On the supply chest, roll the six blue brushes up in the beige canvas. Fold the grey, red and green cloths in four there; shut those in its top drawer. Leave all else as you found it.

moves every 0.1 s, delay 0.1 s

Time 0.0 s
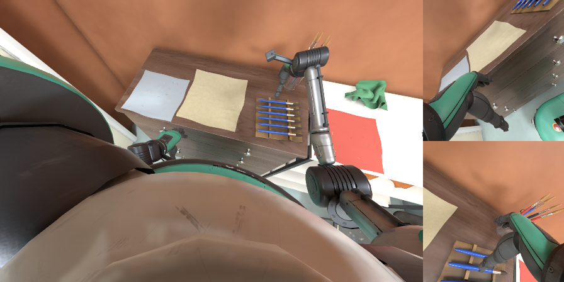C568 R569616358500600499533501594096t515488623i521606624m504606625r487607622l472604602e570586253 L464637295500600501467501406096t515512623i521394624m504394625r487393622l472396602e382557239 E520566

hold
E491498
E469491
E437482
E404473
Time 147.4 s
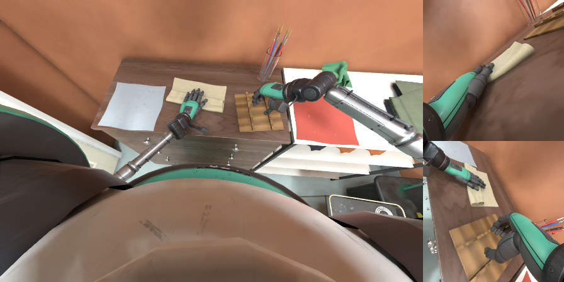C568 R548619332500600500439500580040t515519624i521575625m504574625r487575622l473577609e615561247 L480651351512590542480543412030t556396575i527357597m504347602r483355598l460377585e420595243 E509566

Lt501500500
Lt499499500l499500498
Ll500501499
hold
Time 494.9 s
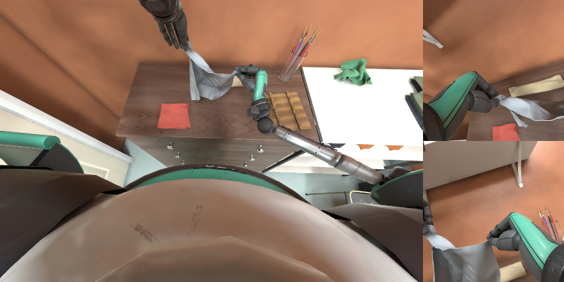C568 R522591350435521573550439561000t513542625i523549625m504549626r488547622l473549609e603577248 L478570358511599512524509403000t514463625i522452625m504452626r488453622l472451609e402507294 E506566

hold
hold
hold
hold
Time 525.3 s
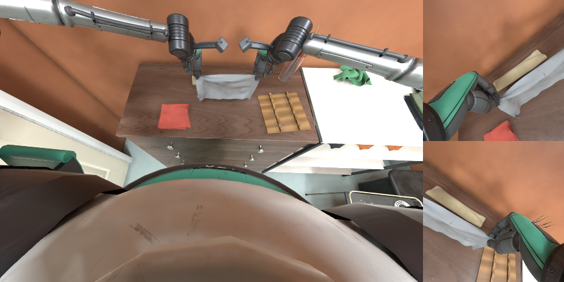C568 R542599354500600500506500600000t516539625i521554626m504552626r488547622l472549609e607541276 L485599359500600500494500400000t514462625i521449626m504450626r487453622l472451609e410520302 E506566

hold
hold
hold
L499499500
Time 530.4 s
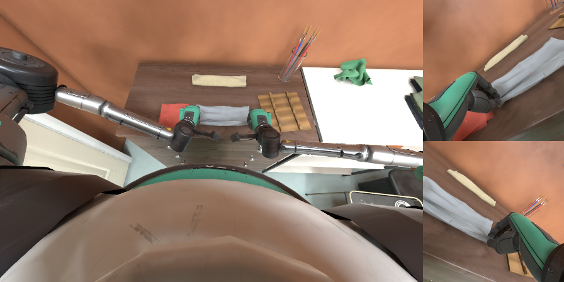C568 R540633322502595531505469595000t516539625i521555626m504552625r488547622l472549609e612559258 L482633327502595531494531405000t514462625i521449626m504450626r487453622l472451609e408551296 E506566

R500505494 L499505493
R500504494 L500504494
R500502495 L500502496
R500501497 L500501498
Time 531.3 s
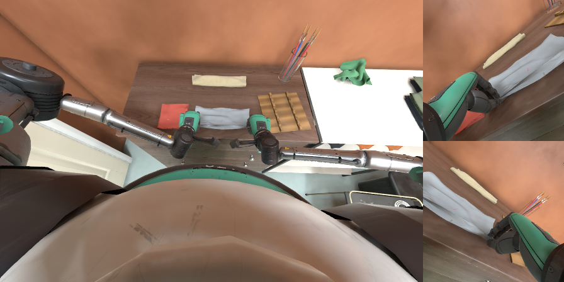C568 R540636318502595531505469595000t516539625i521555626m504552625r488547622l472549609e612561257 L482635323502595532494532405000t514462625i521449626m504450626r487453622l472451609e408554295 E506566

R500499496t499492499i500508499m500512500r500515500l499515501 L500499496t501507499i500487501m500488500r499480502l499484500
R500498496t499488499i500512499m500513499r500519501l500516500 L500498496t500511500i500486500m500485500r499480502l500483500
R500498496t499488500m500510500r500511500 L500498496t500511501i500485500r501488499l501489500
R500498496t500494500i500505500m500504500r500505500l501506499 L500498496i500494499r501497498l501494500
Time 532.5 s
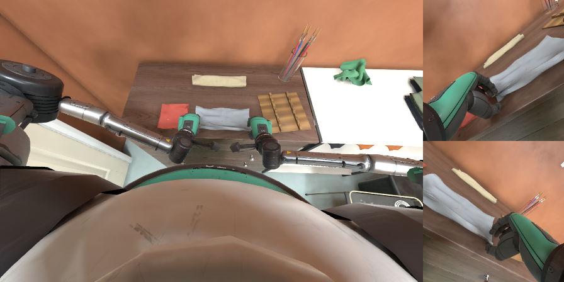C568 R540635315502595531505469595024t515527624i521566625m504566625r487567622l472569609e613560255 L482634319502595532494532405024t515473624i521434625m504433626r487433622l472431609e407554294 E506566

R502487497498500500500 L496488500497500500500
R503482497497500500500 L495483500497500500500e490485500
R504481497496500500500 L494481499496501500500
R504482497496498499500 L495482500495502501500
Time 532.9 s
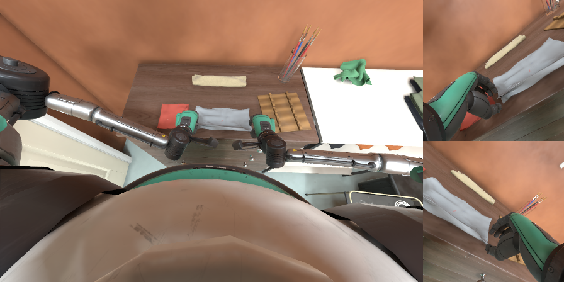C568 R541629314502596528506472596024t515527624i521566625m504566625r487567622l472569609e615558254 L480629319502596528494528404024t515473624i521434625m504433626r487433622l472431609e404551294 E506566

R502484499496496499500 L496485501495504501500
R501487500496494500500 L496486502496507501500
R501488501496493500500 L496487503497509501500
R501488501496492499500 L496488504497509501500
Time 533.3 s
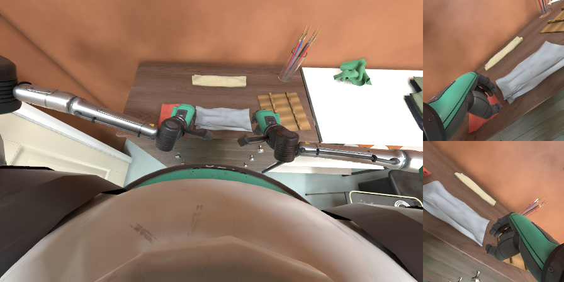C568 R542623313501597522499478597024t515527624i521566625m504566625r487567622l472569609e618553252 L479622320502598521486521403024t515473624i521434625m504433626r487433622l472431609e398544292 E506566

R501488501496492499500 L497488505497509501500
R501488502497493499500 L497489507497509501500
R500489502497493499500 L497489508497509501500e487490489
R501491502496492499500 L498490509496508501500e489492490
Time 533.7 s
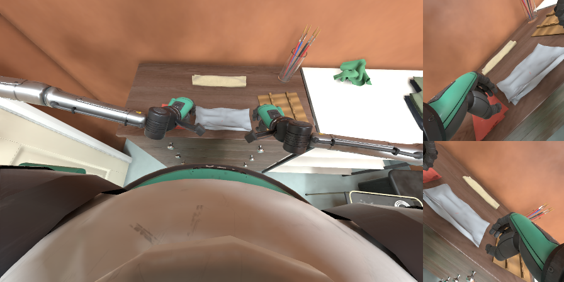C568 R543618314500599517487483598024t515527624i521566625m504566625r487567622l472569609e621547250 L477617322503599516473517405024t515473624i521434625m504433626r487433622l472431609e392537288 E506566

R501491502496492500500 L498491510496508501500
R501491503497493500500 L498491511497509501500
R500492504497493499500 L498492512497509502500
R501492505497492499500 L499492513497509502500
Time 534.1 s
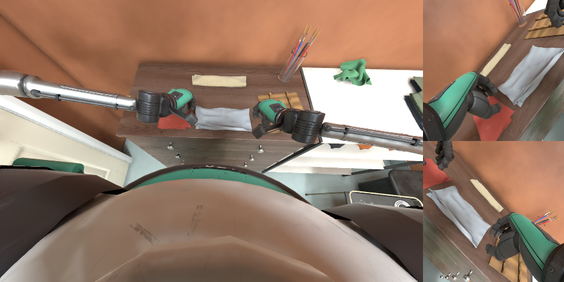C568 R543614314499599512476488596024t515527624i521566625m504566625r487567622l472569609e623543249 L476613326503599511460511409024t515473624i521434625m504433626r487433622l472431609e388533285 E506566

R501493506497492499500 L500493514497509501500
R501495506496493499500 L500495515497509501500
R501495506496493500500 L500495516497508501500
R501496507497493500500 L500496516497508501500
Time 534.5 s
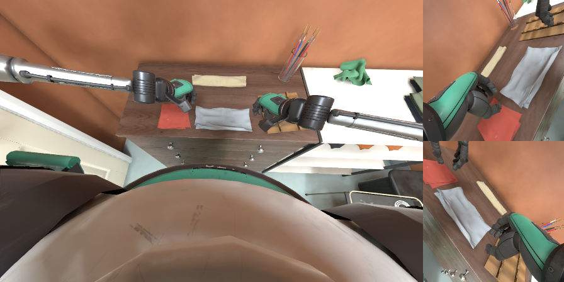C568 R543612317500600506464494593024t515527624i521566625m504566625r487567622l472569609e623540250 L476611332502600506448506415024t515473624i521434625m504433626r487433622l472431609e388528285 E506566

R501497507497493499500 L501497516497508501500e504495505
R500497507497494499500e499494507 L501498515497507501500
R500498507498495500500e500492506 L501499513498506501500
R500499505499496500500e500494504 L501498511499505500500
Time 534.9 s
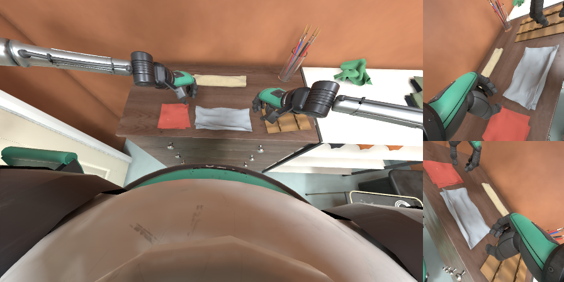C568 R543610319500600502455498590024t515527624i521566625m504566625r487567622l472569609e623538252 L476609339501600501439501421024t515473624i521434625m504433626r487433622l472431609e390525287 E506566

R501500504499497500500e499499503 L501500508498503500500
hold
hold
hold
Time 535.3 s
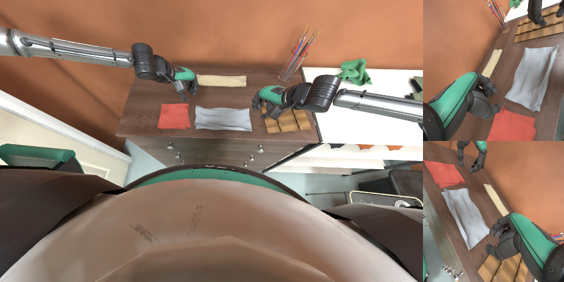C568 R543610321500600501452500588024t515527624i521566625m504566625r487567622l472569609e623536253 L477609342500600499436500423024t515473624i521434625m504433626r487433622l472431609e393523289 E506566

hold
L500500500
R500500500500499500500t500497500i500503500m500504500r500503500l500504500 L500500500500501500500t500503500i500497500m500498500r500498500l500498500
R498500500500498500500t500493500i500507500m500507500r500507500l500507500 L502500501500502500500t500507500i500493500m500493500r500493500l500493500
R496500500500496500500 L505499502501503500500
R495500499500494499500 L507499503501505500500
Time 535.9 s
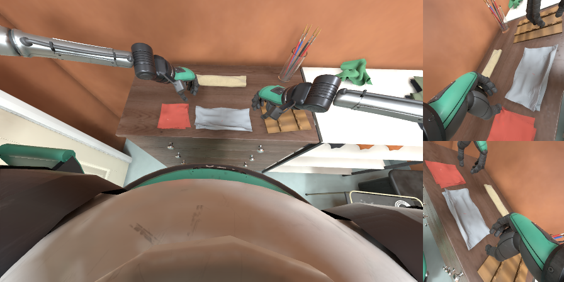C568 R543610321500600501450500587033t515523624i521571625m504571625r487572622l472574609e622536254 L477609342500600499434500425033t515477625i521429625m504429626r487429622l472426610e393522290 E506566

R494500499499493499500 L508500503500506500500e504503504
R493500499499492500500 L510501503500507500500e505505505
R491501499500491500500 L511502504500508499500e506502506
R491502499500491500500 L512502504500509499500
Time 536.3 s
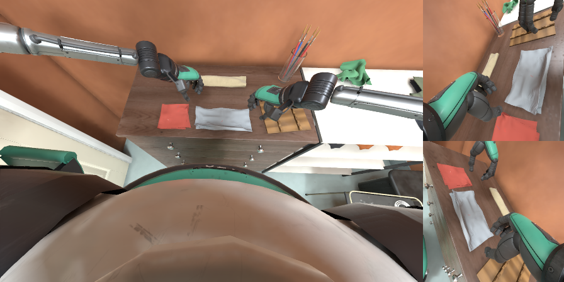C568 R541611321501600500442501582038t515520624i521573625m504573625r487574622l472575609e622536255 L480609343500600500428500430038t515479624i521427625m504427626r487426622l472424609e395524292 E506566

R491501500500491500500 L512501504500509500500
R491502500499490500500 L512502503501508500500
R490503499499490500500 L511503502501508499500
R490503500500490499500 L511503502500509499500
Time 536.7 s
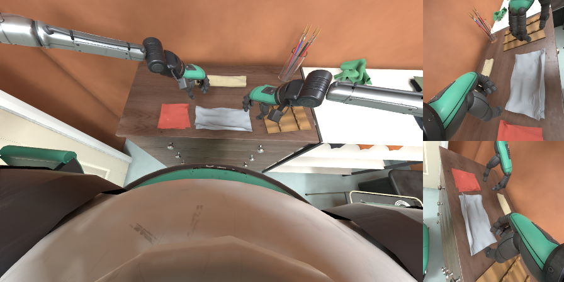C568 R536611320501600499431501572038t515520624i521573625m504573625r487574622l472575609e620536259 L486610345501600500420501440038t515479624i521427625m504427626r487426622l472424609e400523296 E506566

R489502500500490499500 L512503502500509499500
R490503500500490500500 L512503503500508500500e507507505
R490504500500490500500 L512504502500509500500
R491504500500490500500 L512504501501509499500
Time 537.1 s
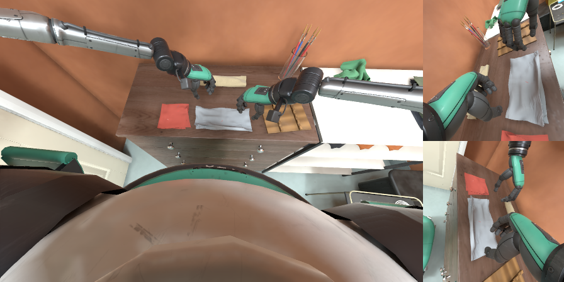C568 R532613320502600499421502561038t515520624i521573625m504573625r487574622l472575609e618536263 L491612346501600500413501451038t515479624i521427625m504427626r487426622l472424609e404524299 E506566

R490504500499490500500 L512504501501509499500
R490504501499490500500 L511504501500508499500
R489504500500490500500 L512504500500508499500
R490505500500490500500 L511505500501509500500
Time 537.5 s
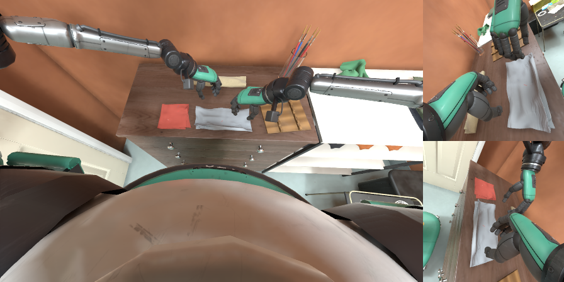C568 R528615320502600499412503548038t515520624i521573625m504573625r487574622l472575609e615537268 L496614347502600501407502463038t515479624i521427625m504427626r487426622l472424609e408528301 E506566

R490505500500490499500 L512505499501509500500
R490505501500491499500 L512505499500509499500
R489506501499491500500 L512505499500508499500
R488507501499490500500 L513507498500508499500
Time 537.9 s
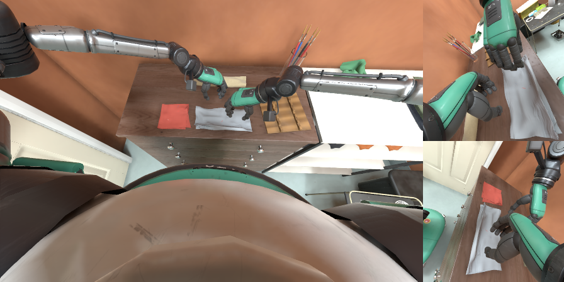C568 R523617321503600499406503534038t515520624i521573625m504573625r487574622l472575609e611538273 L501616347503600501403503476038t515479624i521427625m504427626r487426622l472424609e412534303 E506566

R487507501500490499500 L514508498500508499500
R486508501501490499500 L514509497500507499500e512509504
R486510501500490500500 L514510497501507499500
R487512501500490500500 L512511498501507499500
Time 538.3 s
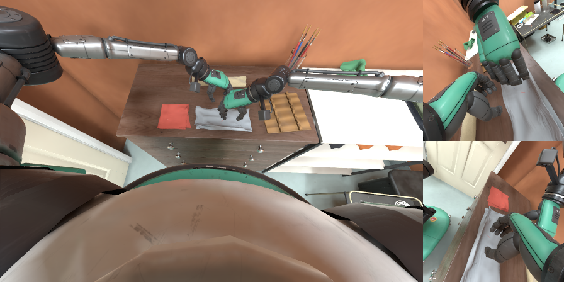C568 R518620321504600499402504519038t515520624i521573625m504573625r487574622l472575609e606540278 L507620346504600500401504488038t515479624i521427625m504427626r487426622l472424609e417538305 E506566

R489512502500491499500e486505511 L511512498500507499500
R493512500500492499500e488505509 L507513498500506500500
R496512500500493500500e492506505 L504512499500505500500
R498512500500495500500 L502512500500504499500
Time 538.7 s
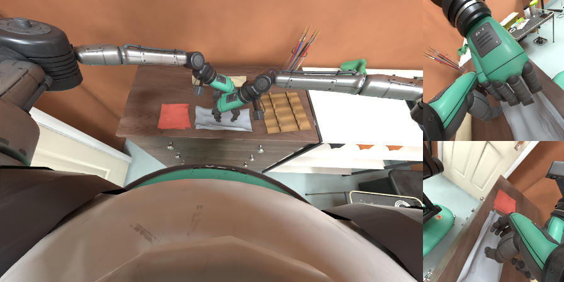C568 R513626321505600499400505505038t515520624i521573625m504573625r487574622l472575609e600543282 L512625345504600500400504498038t515479624i521427625m504427626r487426622l472424609e422544305 E506566

R500511500 L501511500
R500511500 L500511500
R500510500 L500509499
R500505500 L500505499
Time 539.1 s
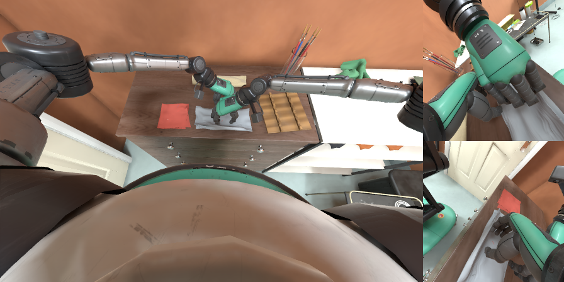C568 R512631321505600499400505501038t515520624i521573625m504573625r487574622l472575609e598547283 L512631345505600500400505502038t515479624i521427625m504427626r487426622l472424609e424549304 E506566

hold
R500500500 L500500500
hold
R500501499 L500500500
R500503499 L500503500
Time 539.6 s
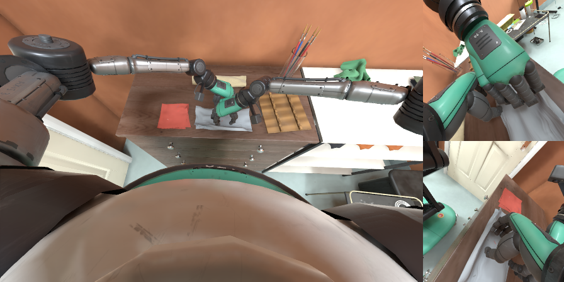C568 R512632321505600500400505501038t515520624i521573625m504573625r487574622l472575609e598547283 L512632345505600500400505502038t515479624i521427625m504427626r487426622l472424609e424549304 E506566

R500506500 L500507500
R500508500 L500508500
R500508499 L500508500
hold
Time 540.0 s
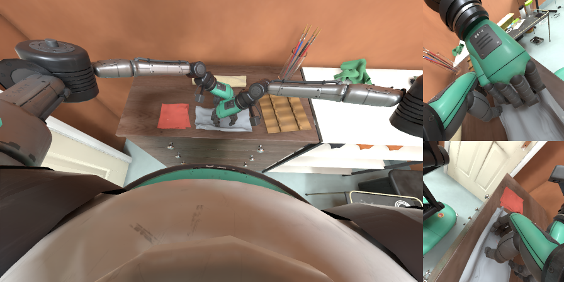C568 R512635321505600499400505501038t515520624i521573625m504573625r487574622l472575609e597548283 L512635345505600500400505502038t515479624i521427625m504427626r487426622l472424609e425551304 E506566

R500501500
R500500500
hold
L500500500
R500501500 L500501500
R500503500 L500503499
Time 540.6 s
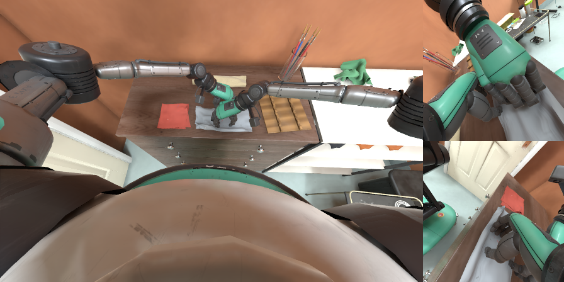C568 R512636321505600500400505501038t515520624i521573625m504573625r487574622l472575609e597549283 L512635345505600500400505502038t515479624i521427625m504427626r487426622l472424609e426552304 E506566

R500503500 L500503499
R500503500 L500504500
R501504500
hold
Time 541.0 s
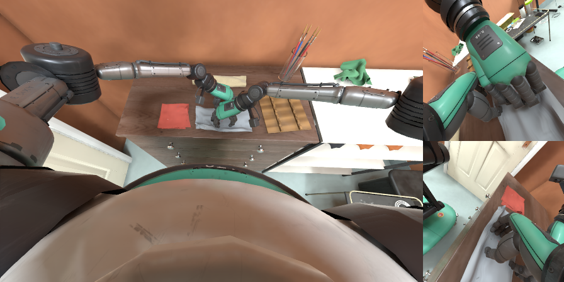C568 R512637321505600500400505501037t515520624i521573625m504573625r487574622l472575609e597550283 L513636345505600500400505501038t515480624i521427625m504427626r487426622l472424609e426552304 E506566

R501503500
Rm500501501
L500503499
Ri500502501m500502501 L500503499500500500500
hold
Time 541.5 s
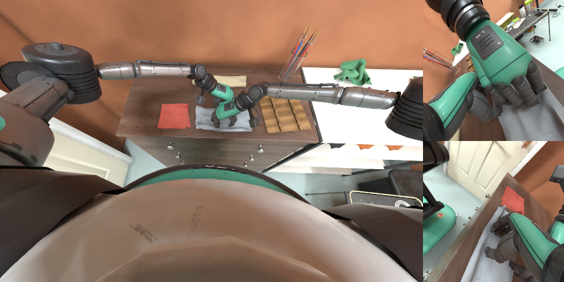C568 R512637321504600500400504501037t515520624i521572625m504572625r487574622l472575609e597550283 L513636345505600500400505501038t515480624i521427625m504427626r487426622l472424609e426552304 E506566

hold
Rt500502500i500498500m500498500r500497500l500497500 Lt501496500i500503500m500503500r500503500l500502500
R501503500500499500500t500504500i500495500m500495500r500494500l500494500 L500503500499500501500t500494500i500505500m500506500r500505500l500504500
R502503500500499501500t500504500i500495500 L500503500499500503500i500505500r500505500l500504500
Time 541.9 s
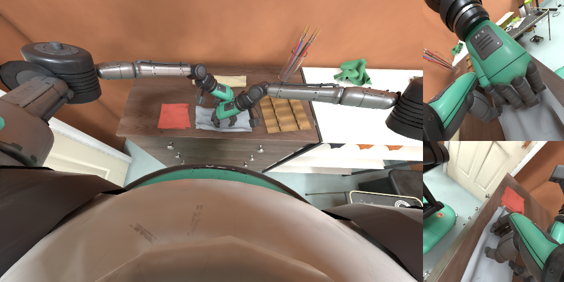C568 R512637321504600500400504501035t515521624i521572625m504572625r487572622l472574609e597550283 L513636345504600501400504501036t515479624i521429625m504428626r487428622l472425609e426552304 E506566

Rt500504500i500495500m500495500r500494500l500495500 L501503500500500502500t500495500i500505500m500506500r500505500l500505500
R502503500t500503500i500495500m500495500r500494500l500495500 Lt500495500i500505500m500506500r500505500l500505500
Rt500503500i500495500m500495500r500494500l501495500 L500503499t500495500i500505500m500506500r500505500l500505500
Rt500503500i500495500m500495500r500494500l501495500 Lt500495500i500505500m500506500r500505500l500506500
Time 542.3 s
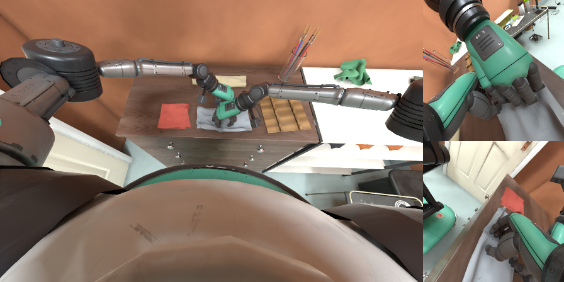C568 R512637321503600500400503500025t515526624i521566625m504565625r487564622l472567609e597550282 L513636345502600500400502501024t515474625i521435625m504436626r487434622l472431610e427551305 E506566

R501504500t500504500i500495500m500495500r500494500l500495500 L499504499t500495500i500505500m500506500r500505500l500506500
Rt500504500i500495500m500495500r500494500l500496500 L499504500t501495500i500506500m500506500r500505500l500506500
Rt500504500i500495500m500495500r500494500l500495500 Lt501494500i500506500m500506500r500505500l500506500
Rt500504500i500495500m500495500r500494499l500495500 Lt500494500i500506500m500506500r500505500l500506500
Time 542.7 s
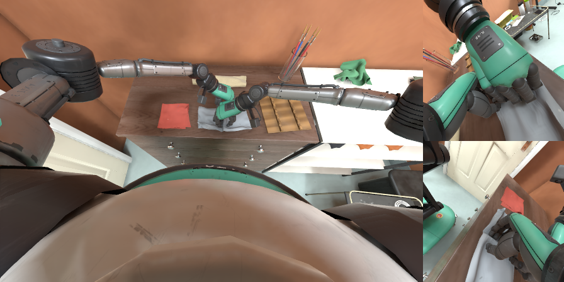C568 R512637322503600500400503500015t515530624i521560625m504559625r487557622l472561609e597551283 L513636345502600501400502501012t515469625i521441626m504443626r487441622l472439610e428551305 E506566

Rt500504500i500495500m500495500r500494499l500495500 Lt500494500i500507500m500506500r500505500l501506500
Rt500505500i500495500m500495500r500494500l500495500 Lt500498499i500508499m500506499r500505500l501506500
Rt500505500i500495500m500495500r500495500l500495500 Li500509498m500507499r500506500l500506500
Rt500505500i500495500m500495500l500495500 Lt501491498i499507498m500502499r500507500l500506499
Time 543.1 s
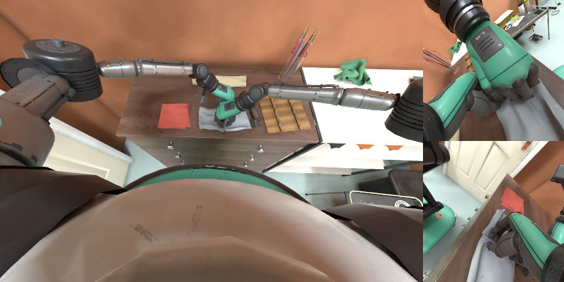C568 R512637322503600500400503500004t515534624i521554626m504553625r487550622l472554609e597551283 L513636345502600500400502501007t514469625i522445627m504449626r487447622l472447610e428551305 E506566

Rt500506500i500495499m500495500l500496500 Lt501487497i499507497m500501499
Rt500508500i500495499m500495500 Lt502485496i499507497
R502504499t500507498m500498499 L499503500t502486496
Rt501513496i500493498m501496498 Lm500503498
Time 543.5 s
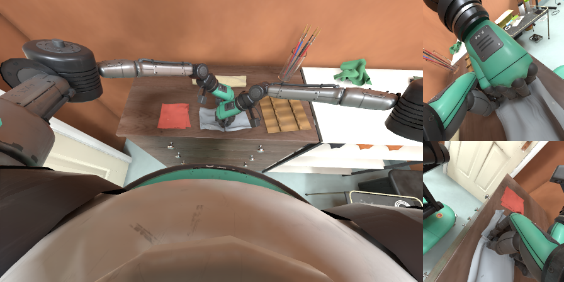C568 R512637322503600500400503500000t515535626i521551626m504549626r487548622l472550609e597550283 L513636345502600500400502501001t514465625i521450625m504449626r487453622l472451609e428551305 E506566

Rt501516495i499491497m501494498
hold
Rm500494498
R502501499 L499500500
R502497499 L499496500
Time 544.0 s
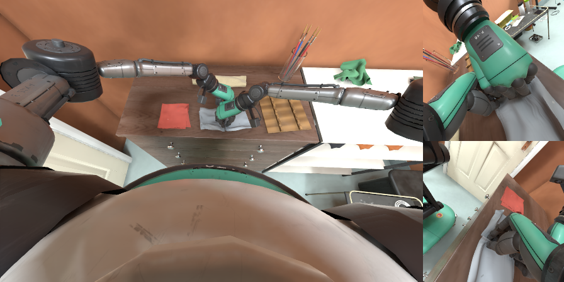C568 R512637322503600500400503500000t515534626i521550625m504549626r487548622l472549609e597550283 L513636345502600500400502501001t514465625i521450625m503449625r487453622l472451609e428551305 E506566

R501492499 L499492500500500499500
R500488499500501499500 L499488500
R500487499 L499487500500500499500
R500487499m501495497 L499487500
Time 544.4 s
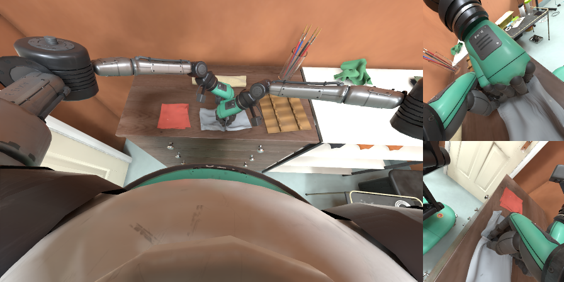C568 R513634321504600500400504501000t515535626i521550625m503549627r487548622l472549609e598549282 L513633344503600500400503501000t514465625i521450625m503449625r487453622l472451609e425550304 E506566

R500487500 L499487501499500499500
R500488500 L499488501
R500490499499500499500 L500490500500500499500
R500492499 L499492500
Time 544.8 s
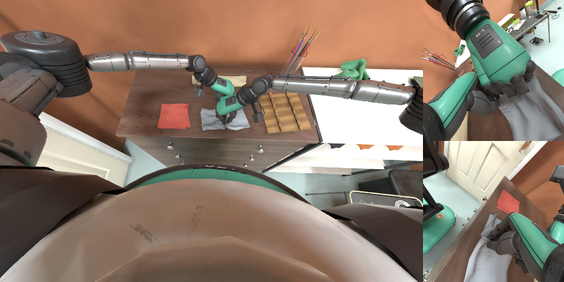C568 R513629321504600500400504501000t515535626i521550625m504550627r487548622l472549609e599546282 L512628345504600499400504501000t514465625i521450625m503449625r487453622l472451609e423547305 E506566

R500495500 L499495500
hold
hold
R500495499 L500495500
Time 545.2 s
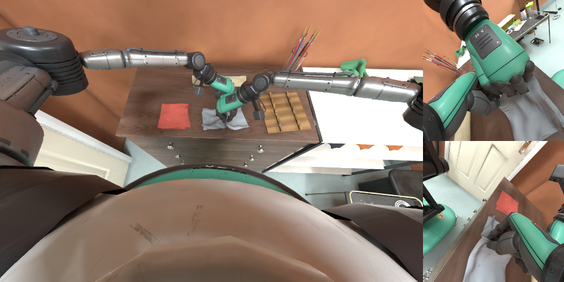C568 R513626321505600500400505501000t515535626i521550625m504550627r487549622l472549609e600545282 L512625345505600500400505501000t514465625i521450625m503449625r487453622l472451609e422546305 E506566

R500490499500501500500 L500490500
R499485499e503490500 L500486500e497490502
R498483498e503488501 L500483499500501500500e497488502
R498481499500501500500 L499481499e496489501
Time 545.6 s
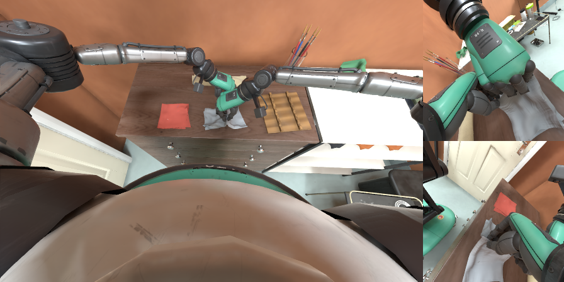C568 R512621321505600500400505502000t515535626i521550625m504550627r487549622l472549609e601543282 L512621344505600500400505501000t514465625i521450625m503449625r487453622l472451609e421544305 E506566

R498481499 L499482499500501500500e495491500
R498482498500501500500 L499482499e495491500
R497482498500501500500 L499482499500501500500e495492500
R497481499500501500500 L499481499500502500500e495491500
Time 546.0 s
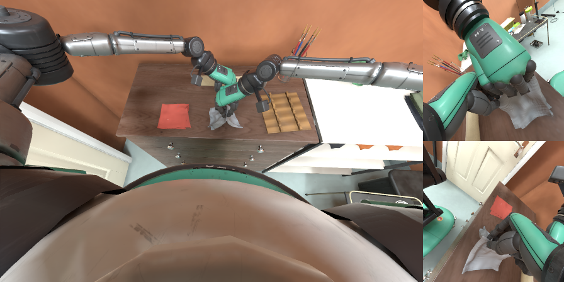C568 R512614320505600500400505503000t515535626i521550625m504550627r487549622l472549609e602538282 L512613344505600500400505502000t514465625i521450625m503449625r487453622l472451609e419540305 E506566

R496481498500501500500 L498482498e495490500
R496482497500501501500 L496482498
R495482497500501501500 L496482498499501500500
R494483498500501500500 L495483498
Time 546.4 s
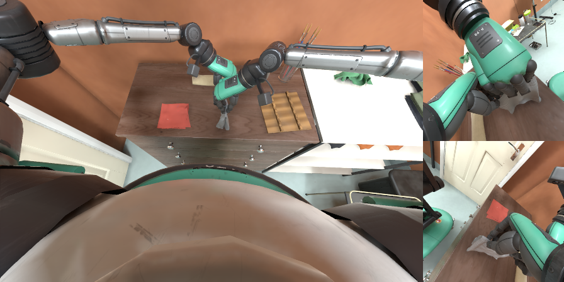C568 R510605320504600500400504505000t515535626i521550625m504550627r487549622l472549609e603535282 L511605343505600500400505504000t514465625i521450625m503449625r487453622l472451609e417535305 E506566

R494484498500501500500 L495484498500501501500
R495488498 L496487499
R497492498500501500500 L497491499500501500500
R498495499 L498495499
